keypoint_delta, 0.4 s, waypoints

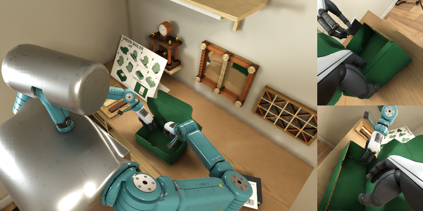R 61 878 608, 4 100 5, -47 -2 88, 40, tips 15 19 124, 21 75 125, 4 75 126. L -56 966 742, 12 99 7, -80 5 60, 16, tips 16 -32 123, 21 -63 124, 4 -63 124. Base. Camera 1000, 0 73 69, 100 0 0

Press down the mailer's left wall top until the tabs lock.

R450499514481500485516500507t500499500i500501500m500501500 L499502500513499491489501509t502490497i500508498m500505498
